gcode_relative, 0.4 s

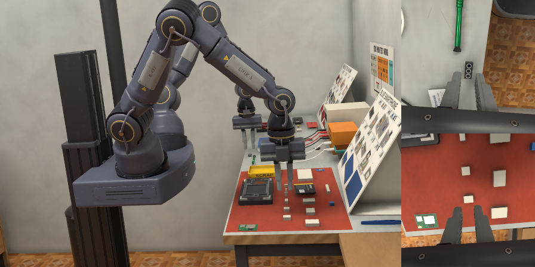R 477 -272 871, 0 0 -100, 100 -1 0, 16. L 345 347 821, 0 0 -100, -100 1 0, 19. Base. Camera 486 -1441 1286, -18 96 -22, 98 16 -10

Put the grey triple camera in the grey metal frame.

T1 G91 G1 X-0.3 Y-0.1 Z0.2
T2 G91 G1 X-0.6 Y-0.8 Z-20.2
